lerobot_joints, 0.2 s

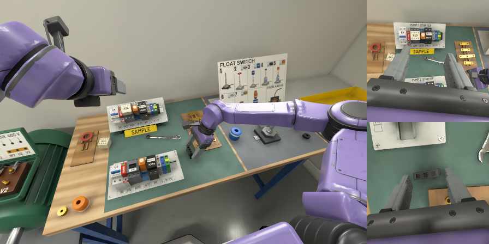R joints 109 56 58 111 96 65 -70, 462 -158 34, -4 40 -92, 100 9 0, 61. L joints 146 42 73 118 68 81 45, 494 76 369, 75 -16 -64, -20 -98 0, 62. Torso joints 717. Base. Camera 128 -22 584, 67 -19 -72, -27 -96 0
{"right_j1.pos": 109.3, "right_j2.pos": 55.9, "right_j3.pos": 58.2, "right_j4.pos": 111.1, "right_j5.pos": 96.4, "right_j6.pos": 65.4, "right_j7.pos": -70.2, "right_grip.pos": 64, "left_j1.pos": 145.8, "left_j2.pos": 41.6, "left_j3.pos": 73.3, "left_j4.pos": 118.1, "left_j5.pos": 67.8, "left_j6.pos": 80.5, "left_j7.pos": 44.7, "left_grip.pos": 66, "t1.pos": 716.9, "forward.pos": 0.0, "left.pos": 0.0, "turn_left.pos": 0.0}

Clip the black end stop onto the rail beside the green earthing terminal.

{"right_j1.pos": 109.3, "right_j2.pos": 55.8, "right_j3.pos": 58.3, "right_j4.pos": 111.0, "right_j5.pos": 96.5, "right_j6.pos": 65.5, "right_j7.pos": -70.3, "right_grip.pos": 33, "left_j1.pos": 145.8, "left_j2.pos": 41.6, "left_j3.pos": 73.3, "left_j4.pos": 118.1, "left_j5.pos": 67.8, "left_j6.pos": 80.5, "left_j7.pos": 44.7, "left_grip.pos": 66, "t1.pos": 716.8, "forward.pos": 0.1, "left.pos": 0.0, "turn_left.pos": 0.0}
